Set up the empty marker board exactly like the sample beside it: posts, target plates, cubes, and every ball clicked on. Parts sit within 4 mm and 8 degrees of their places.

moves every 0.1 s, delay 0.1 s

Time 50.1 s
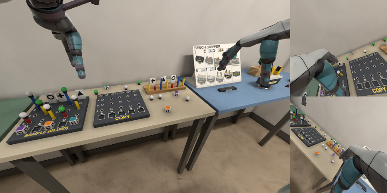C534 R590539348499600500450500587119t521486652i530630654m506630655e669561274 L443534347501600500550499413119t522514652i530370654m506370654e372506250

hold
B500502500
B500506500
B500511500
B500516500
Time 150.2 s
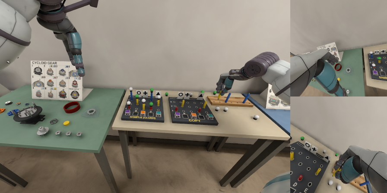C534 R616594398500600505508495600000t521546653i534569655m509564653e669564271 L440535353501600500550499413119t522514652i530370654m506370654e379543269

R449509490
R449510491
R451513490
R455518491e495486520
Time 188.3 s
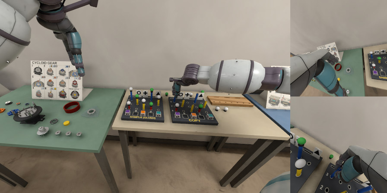C534 R557610419498600509508491599001t522546653i534571655m509565654e647539316 L440535353501600500550499413119t522514652i530370654m506370654e379543269

hold
Rt500499500i500501500m500502500
Rt500498500i500502500m500503501
Rt500494500i499505500m500509501
R500499500t500491500i500509499m500516500
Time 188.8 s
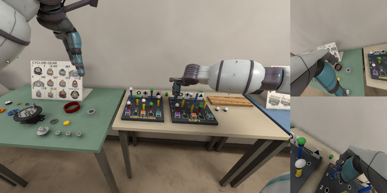C534 R557610419498600509508491599009t521543653i534574655m509570655e647539316 L440535353501600500550499413119t522514652i530370654m506370654e379543269

R500496500i500507500m500512500
R500487500t500496500i500503500m500505500
R500478501t500499500
R498468507499500500500t500497500i500502500m500502500
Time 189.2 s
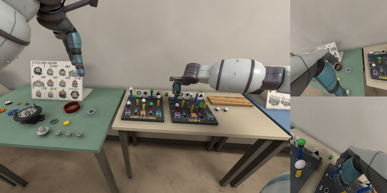C534 R557606418498600509508491599024t521536653i534580655m509581655e647538316 L440535353501600500550499413119t522514652i530370654m506370654e379543269

R495467515m500502500
R490486528498500499500i500502500
R487510539496500499500e471491530
R485524543496500499500e466496533
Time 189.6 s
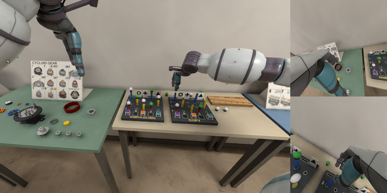C534 R554597428498600507508493599029t521533653i534582655m509582655e639534324 L440535354501600500550500413119t522514652i530370654m506370654e378543269

R486529542496500499500
R488530537497500500500
R490530531499500500500
R494526519500500500500
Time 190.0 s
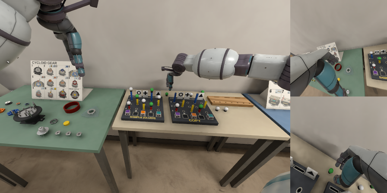C534 R549610444499600500508500600029t521533653i534583655m509582655e625533336 L440535353501600500550499413119t522514652i530370654m506370654e379543268

R497522508
R500513502
hold
hold
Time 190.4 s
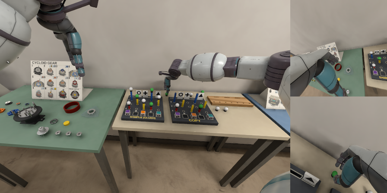C534 R547617448499600500508500600029t521533653i534583655m509582655e622534338 L440535353501600500550499413119t522514652i530370654m506370654e379543268

hold
R500509500
R500517500t500502500i500498500m500498500
R500519500t500505500i500495500m500495500
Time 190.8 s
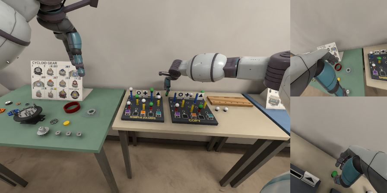C534 R547620448499600500508500600028t521534653i534582655m509582655e621535339 L440535354501600500550499413119t522514652i530370654m506370654e379543269

R500515500i500495500m500495500
R501509500t500504500i500495500m500495500
R501503500t500504500i500495500m500495500
Rt500499500i500494500m500499500
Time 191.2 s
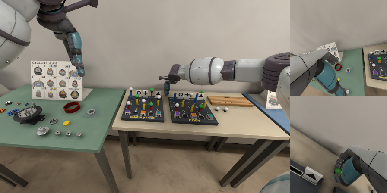C534 R548624448499600500508500600018t521538653i534576655m509576655e621536339 L440535353501600500550499413119t522514652i530370654m506370654e379543269

Rt500503499i499499499m500498499
R500501500t501508498i499498499m500497498
R500499500t501512497i499498498m500496498
R500488499t501508498m500497499e503499498
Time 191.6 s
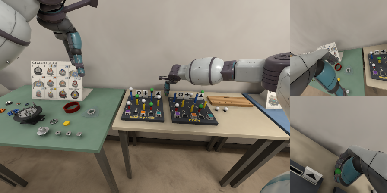C534 R548625448499600500508500600017t521538653i534576655m509576654e621536339 L440535353501600500550499413119t522514652i530370654m506370654e379543269

R501475497t501508498i499496499m499496499e508498495
R505463490
R510458481i499495499
R514458472t501509498m500495498
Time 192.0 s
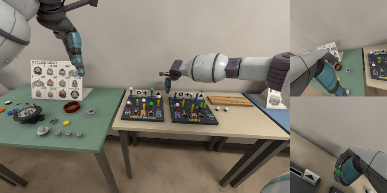C534 R549612444499600501508499600016t522539653i533576655m509576655e628533334 L440535353501600500550499413119t522514652i530370654m506370654e379542268

R518465463t501510498i499494499
R521471458t501511497i499494498m500495498
R522476456
R523480454
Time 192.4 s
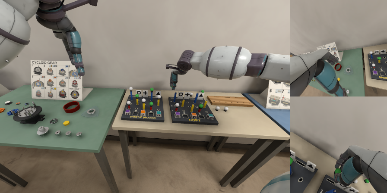C534 R558596426499600501508499600016t521539653i533575655m509575655e643534321 L440534353501600500550499413119t522514652i530370654m506370654e379542269

R523486454
R521500457
R518515463
R511523478
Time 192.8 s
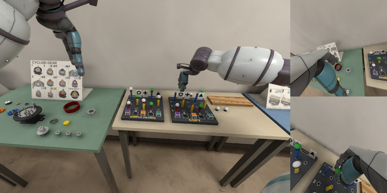C534 R567595408499600501508499600016t522539653i533576654m509575655e655541306 L440534353501600500550499413119t522514652i530370654m506370654e379542269

R504524491
R500515499
R499506500
hold
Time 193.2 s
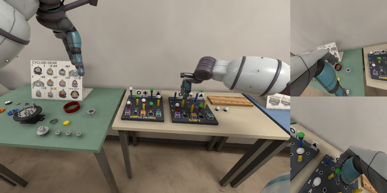C534 R568602406499600500508500600016t522539653i533576654m509575655e656543304 L440534353501600500550499413119t522514652i530370654m506370654e379542268

hold
hold
hold
R500501500
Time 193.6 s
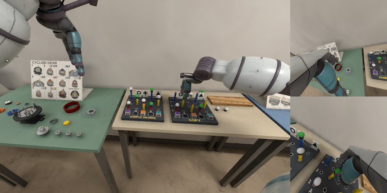C534 R568602406499600500508500600016t522539653i533576654m509575655e656543305 L440534353501600500550499413119t522514652i530370654m506370654e379542269

R500503500
R501505500t500511497
R501505500
R500505500
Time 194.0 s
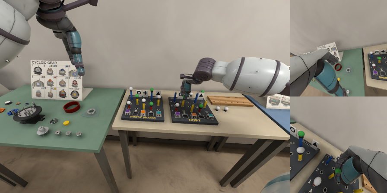C534 R568604406499600500508500600016t521539653i533575654m509575655e656543304 L440534353501600500550499413119t522514652i530370654m506370654e379542269

R500504500
hold
R500501500
hold
hold
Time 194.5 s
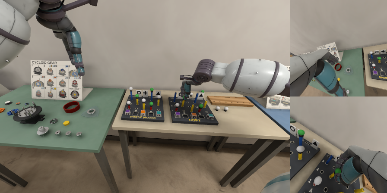C534 R568605405499600500508500600016t521539653i533575654m509575655e656543304 L440534353501600500550499413119t522514652i530370654m506370654e379542269

hold
R500504500t501520494i499490497m499490496
R500509500t503531488i498484495m499485493
R500511499t504535486i497483494m499483492
R501513500i497483494m499483492
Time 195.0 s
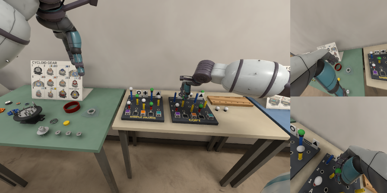C534 R568606406499600501508499600014t521541653i534574654m508575654e656543305 L440534353501600500550500413119t522514652i530370654m506370654e379542269

R501513500
Rt504527490i498487495m500487494
R502507500t501509498i499496499m500495499
R502501500t500499500i499500500m501500500
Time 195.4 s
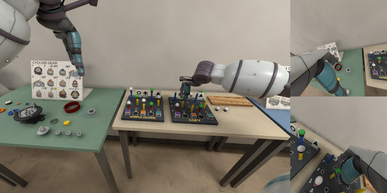C534 R568606406499600501508499600014t521540653i534575654m509575654e656543305 L440534353501600500550500413119t522514652i530370654m506370654e379542269

R501501501i499501500m500501500
Rt500500499
Rt500500499i500501500m500501500
Rt500498500i500503500m500503500
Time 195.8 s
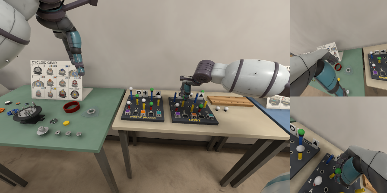C534 R568606406499600500508500600019t521538652i534577655m509577654e656543305 L440534353501600500550499413119t522514652i530370654m506370654e379542269

Rt500495501i500506500m500506500
R500500500t501494501i500506500m500507500
R500496500t501497500i500503500m500503500
R500486500t501500500
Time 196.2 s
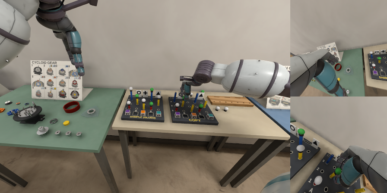C534 R568605405499600500508500600030t521532653i534583655m509583654e656543304 L440534353501600500550499413119t522514652i530370654m506370654e379542269

R505480499t500501500e503498497
R521482498e510503486
R537489496e516509475
R547499495
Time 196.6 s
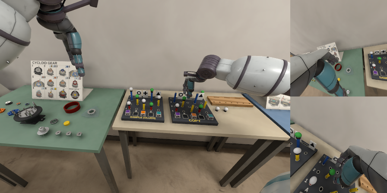C534 R579599404499600500508500600029t521533653i534583655m509583654e660545298 L440535354501600500550499413119t522514652i530370654m506370654e379543269

R550505496
R550508497
R550510496
R550511495e512511468
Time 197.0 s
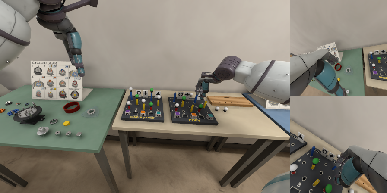C534 R598602403499600500507500600029t521533653i534583655m509583654e666552284 L440535353501600500550499413119t522514652i530370654m506370654e379543269

R550511496
R549510496
R549511496
R549512495
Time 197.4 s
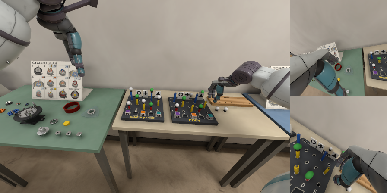C534 R622607401499600500507500600029t521533653i534583655m509583654e670557271 L440535353501600500550499413119t522514652i530370654m506370654e379543269

R548513496e505506478
R546515496500500499500e504504481
R539517497e503503485
R524518498
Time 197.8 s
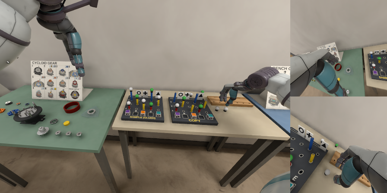C534 R639613399499600500507500600029t521533653i534583655m509583654e672559263 L440535354501600500550499413119t522514652i530370654m506370654e378543269

R510517499
R503509500
R500502500
hold
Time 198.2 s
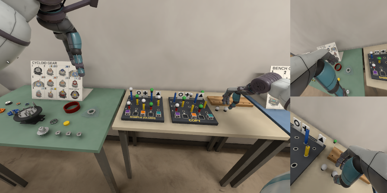C534 R642617399499600500507500600029t521533653i534583655m509583654e672560262 L440535353501600500550499413119t522514652i530370654m506370654e379543269

hold
R500509500
R500516501t500501500i500498500m500499500
R500518501t500505500i500495500m500496500
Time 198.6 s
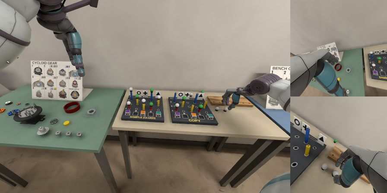C534 R642621399500600500508500600028t521534653i534582655m509582654e672560262 L440535354501600500550499413119t522514652i530370654m506370654e379543269

R500515500i500495500
R500509500t500504500i500495500m501496500
Rt500504500i500495500m501496500
Rt500499500i500494500m500496500
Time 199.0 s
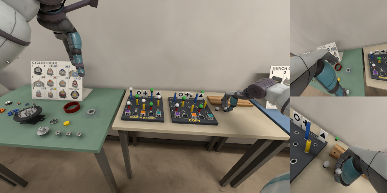C534 R642625399500600500508500600019t521538653i534576655m509578654e672561263 L440535353501600500550499413119t522514652i530370654m506370654e379543269

Rt500502499i500499499m500500499
Rt501507498i499498499m499499499
R500499500t501512497i499498499m500498499
R498491500t501508498
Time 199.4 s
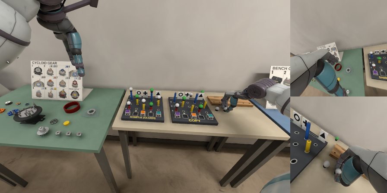C534 R642625399500600500508500600017t522540653i534576655m509578654e672561262 L440535353501600500550499413119t522514652i530370654m506370654e379543269

R494481500i499495499
R483474501m500496499e500495504
R472472503e499491511
R464474504t501507498
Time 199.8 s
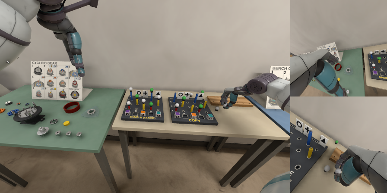C534 R635615400499600501507500600017t521539653i533575655m509577654e671559265 L440535354501600500550499413119t522514652i530370654m506370654e378543269

R460476504
R458476504t501509498i500495498
R459478504t501510498m499496498
R460481504t501511498i499495498m499495498
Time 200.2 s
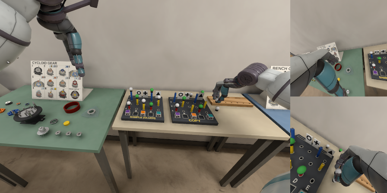C534 R617605401499600500508500600016t522539653i534575655m509577654e670556273 L440535354501600500550499413119t522514652i530370654m506370654e379543269

R463486503i499494498
R473497503
R485506502
R495507501
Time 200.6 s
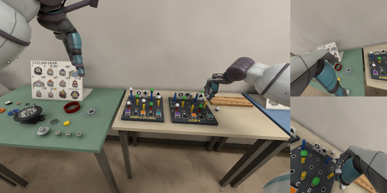C534 R606603403500600500508500600015t522540653i534575654m508577654e668554280 L440535354501600500550499413119t522514652i530370654m506370654e379543269

hold
hold
hold
hold
R499502500
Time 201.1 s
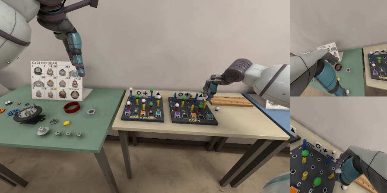C534 R605603403499600500507500600015t522540653i534575654m508577654e668554280 L440535354501600500550499413119t522514652i530370654m506370654e379543269

R499503500
R500504500
R500505500
R500505500e501496499
